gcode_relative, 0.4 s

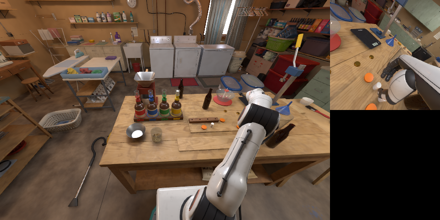R 631 -587 89, 0 0 -100, 21 -98 0, 35, tips 22 38 176, 34 95 178, 9 95 178, -14 57 94, -30 55 85. Base. Camera 26 149 748, 75 -4 -66, -5 -100 0

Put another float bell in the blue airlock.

G91 G1 X1.2 Y1.9 Z0.5 A0.0 B0.0 C0.0 S35.4
